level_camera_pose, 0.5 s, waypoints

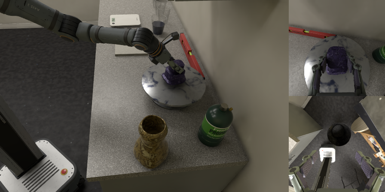R -334 504 5, 0 100 0, -62 0 -79, 106. L 155 554 704, 66 71 25, 35 0 -94, 50. Camera 735, 2 73 68, 100 -3 0
R416626251500600500438500421106 L539639426566571525535500406050

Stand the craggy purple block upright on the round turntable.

L538642426566571525535500406041
